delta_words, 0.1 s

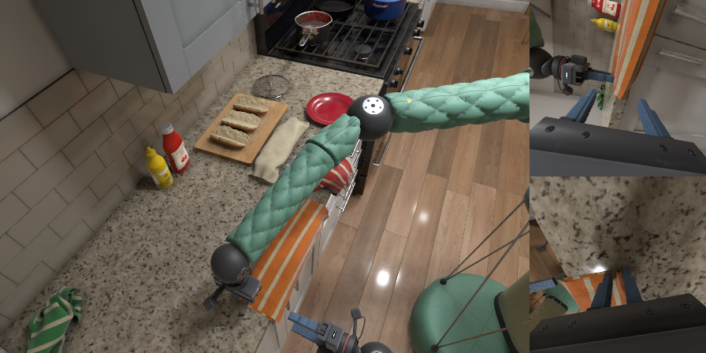R -136 916 346, 0 100 0, -88 0 47, 20. L 3 924 276, -87 10 47, 9 99 -5, 72. Base. Camera 1366, -6 76 64, 100 8 0

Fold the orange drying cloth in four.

R right 3 down 2 near 1 tipaway 0 close 3 L right 0 B500500500
